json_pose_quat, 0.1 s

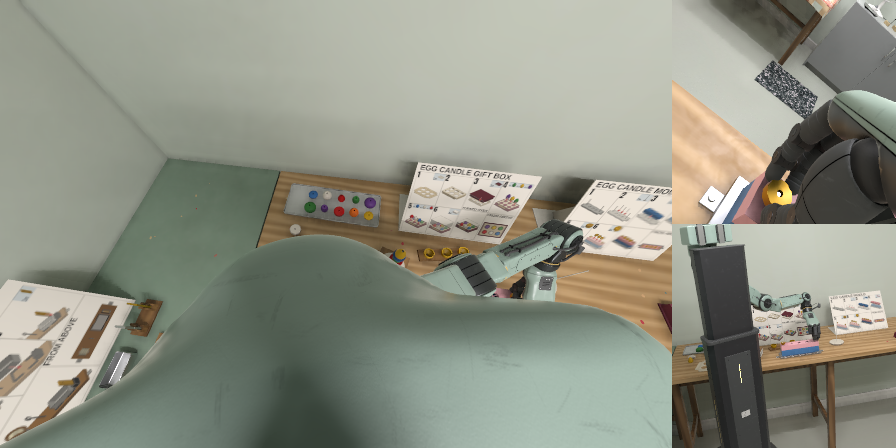R 57 -629 905, 0 0 -100, -95 31 0, 19, tips 19 35 149, 32 73 150, 8 73 150, -13 51 67. Base. Camera 90 -15 1684, 43 -10 -90, -23 -97 0
{"arm": {"position": [0.057, -0.629, 0.905], "rotation": [0.000, 0.589, -0.808, -0.001], "gripper": 0.019, "thumb": [0.019, 0.035, 0.149], "index": [0.032, 0.073, 0.150], "middle": [0.008, 0.073, 0.150], "ring": [-0.013, 0.051, 0.067]}, "base": [0.000, 0.000, 0.000]}

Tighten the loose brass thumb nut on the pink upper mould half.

{"arm": {"position": [0.057, -0.629, 0.904], "rotation": [-0.001, 0.653, -0.757, 0.000], "thumb": [0.019, 0.035, 0.148], "index": [0.031, 0.073, 0.150], "middle": [0.008, 0.074, 0.149], "ring": [-0.013, 0.051, 0.068]}}
